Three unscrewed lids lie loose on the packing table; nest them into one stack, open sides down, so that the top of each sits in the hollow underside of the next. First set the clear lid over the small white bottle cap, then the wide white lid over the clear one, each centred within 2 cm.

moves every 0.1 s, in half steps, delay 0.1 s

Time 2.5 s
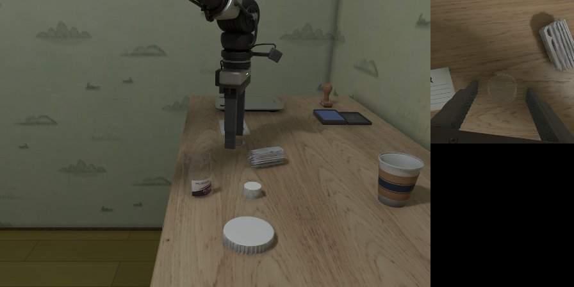C521 R510579454500600500475500403081e455479392

R500514500
R500506500
hold
hold
R500500500500500500469
hold
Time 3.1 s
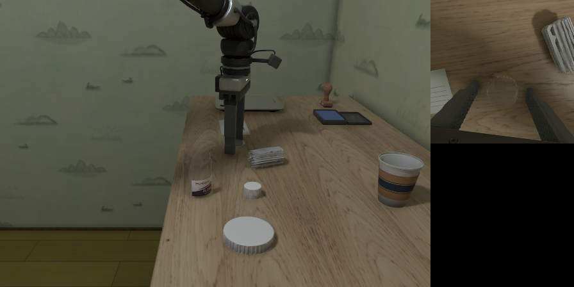C521 R510582454500600500475500403081e455481392

hold
hold
R501496498
R501476494
R503454481
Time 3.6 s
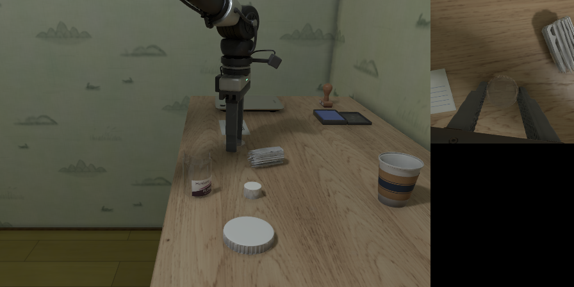C521 R510582454500600500475500403052e455481392

R505434453
R508428421
R511436392
R511450374
R513470366
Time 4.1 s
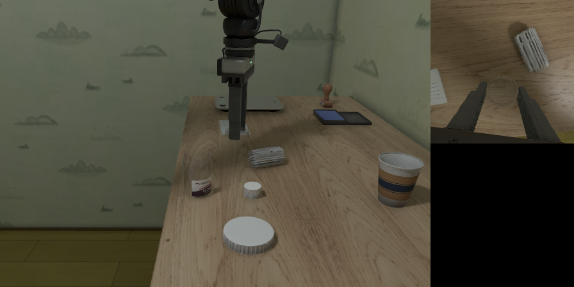C521 R512569442500600500475501403052e456459386

R512484363
R512498363
R511510365
R510522376
R510534393
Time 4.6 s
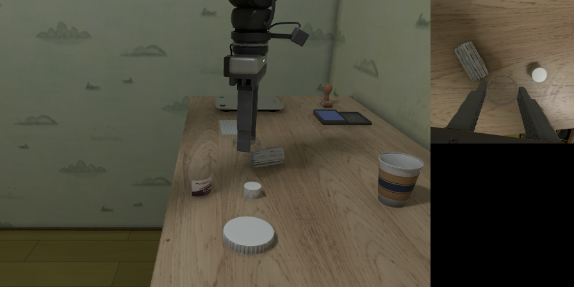C521 R515566413500600501475501403052e459441371

R507540423
R504538451
R503526477
R500514491
hold
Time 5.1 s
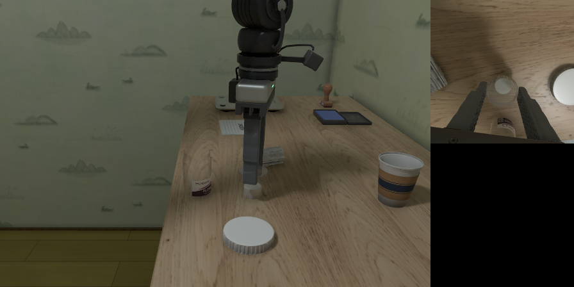C521 R516573396500600500475500403052e463440364

hold
R500500500
R500502500
R500510500
R500520500
R502526501
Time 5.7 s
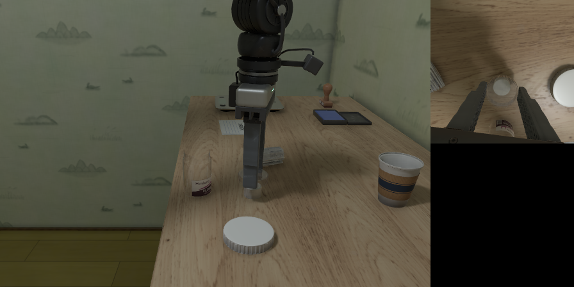C521 R516575396500600500475500403052e463441364

R502526501
R500522500
R500516500
R500510500
hold
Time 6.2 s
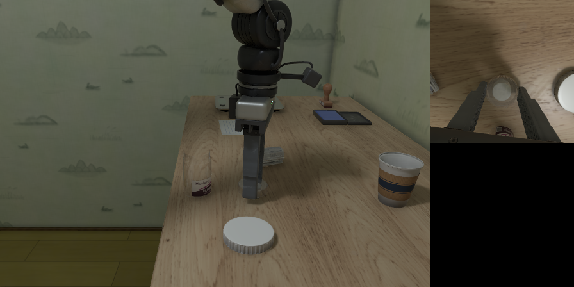C521 R516580396500600500475500403052e464445365

R500502500
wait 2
R500502500500500500540
R500502500500500500540
R500502500500500500535
hold
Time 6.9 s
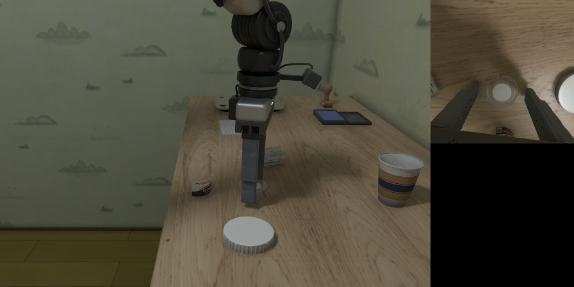C521 R516580396500600500475500403089e465445365

hold
hold
R500490496
R497472487
R495456464
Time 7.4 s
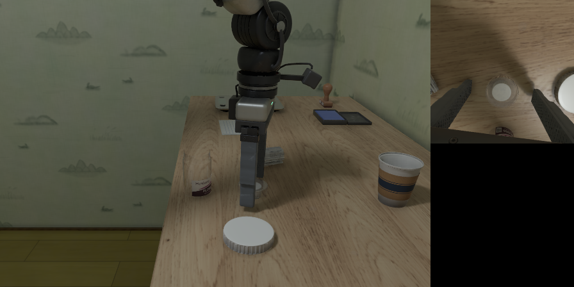C521 R516579396500600500475500403102e464445365

R490452435
R488460407
R485474390
R484490387
R484502396
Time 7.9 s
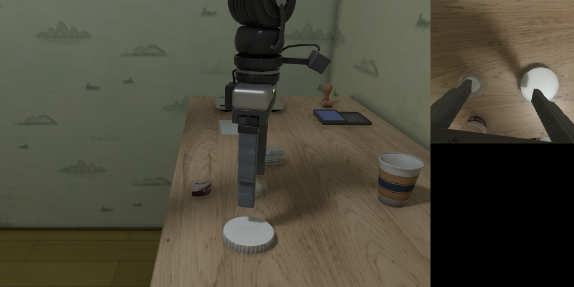C521 R514571379500600500475500403102e462434356

R487512418
R492516440
R494516462
R497512479
hold
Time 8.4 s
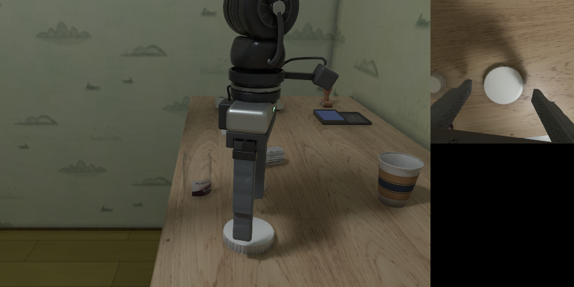C521 R512573364500600500475500403102e463431346

hold
hold
hold
R501518503
R501538503
R499546502
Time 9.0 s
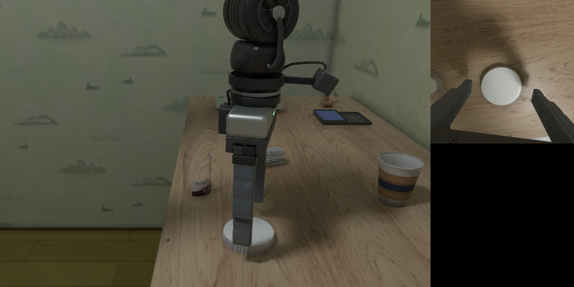C521 R512575363500600500475500403102e464432346

R500540500
R500524500
hold
hold
hold
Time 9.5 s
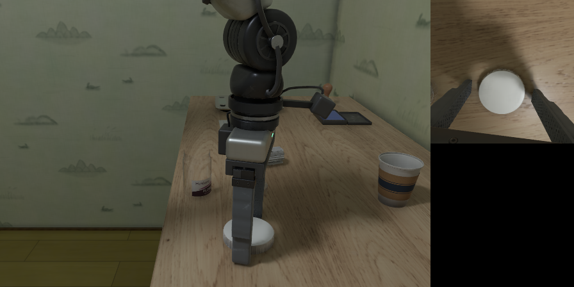C521 R512582364500600500475500403102e467437347

R500500500500500500469
hold
hold
hold
R499496502
R501480507
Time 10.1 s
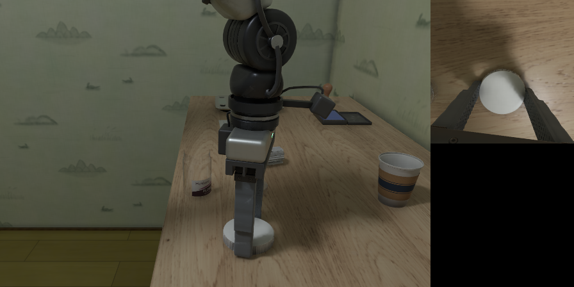C521 R512582364500600500475500403074e467437347

R502460519
R507446546
R509444576
R515456601
R516474613
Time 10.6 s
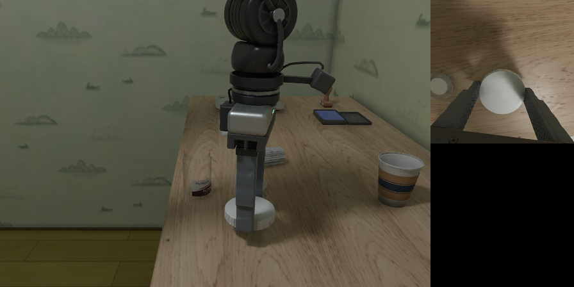C521 R513574370500600500475500403074e463433350

R515492610
R512506597
R510514574
R507518553
R504514529
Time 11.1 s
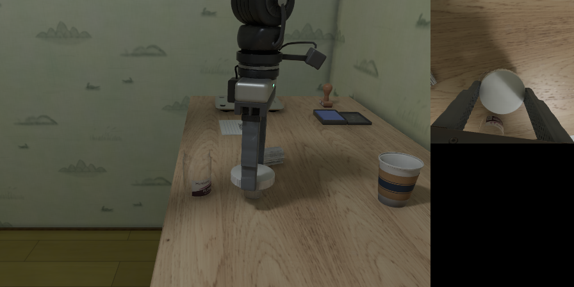C521 R516572392500600500475499403074e462438362

hold
R501502503
hold
hold
R500512500
R500522500
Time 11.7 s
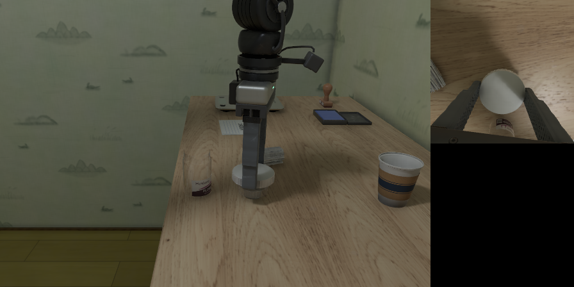C521 R516573396500600500475500403074e462441364

R500528500
R500526500
R500522500
R500518500
hold
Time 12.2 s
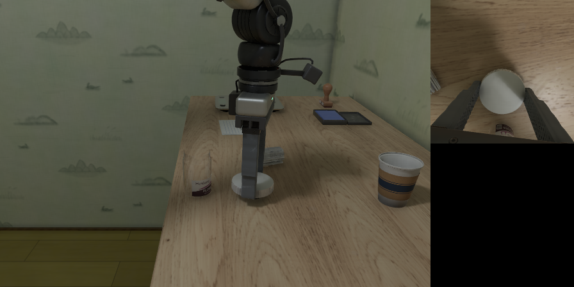C521 R516578396500600500475500403074e464444365

hold
R500504500500500500529
hold
hold
hold
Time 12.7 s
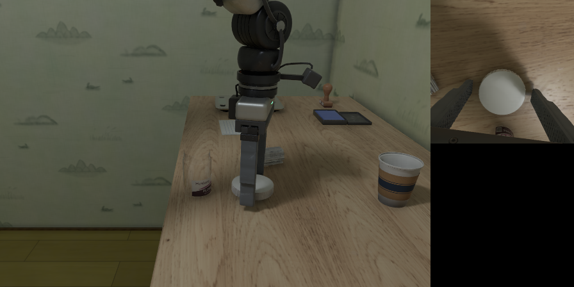C521 R516580396500600500475500403102e464445365

R500496500
R500478500
R496456498
R491428496
R482410491
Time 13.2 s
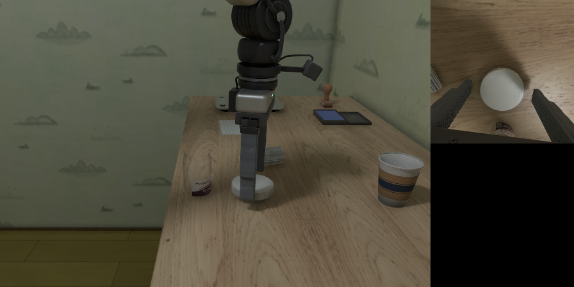C521 R516575396500600500475500403103e463443365

R475408488
R469418482
R467440481
R472458484
R482478491
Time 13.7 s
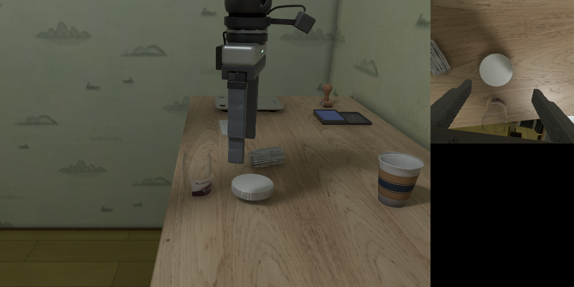C521 R510558393500600500475500403103e455428360

R491490496
hold
hold
hold
hold
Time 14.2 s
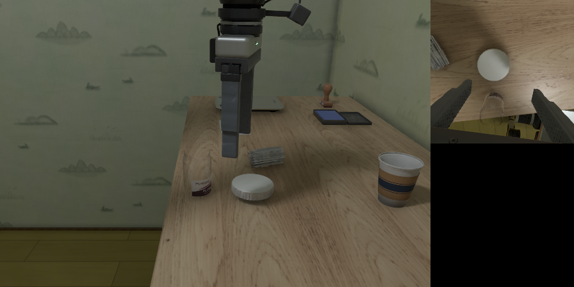C521 R509556392500600500475500403103e453425359

hold
hold
hold
hold
hold
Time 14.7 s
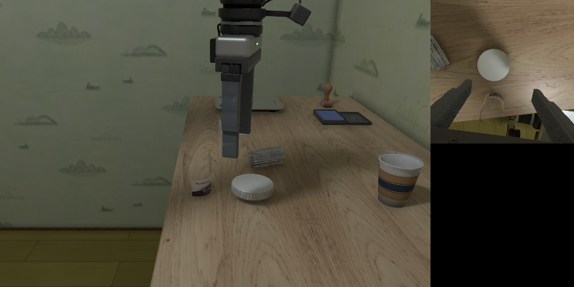C521 R509556392500600500475500403103e453425359

done
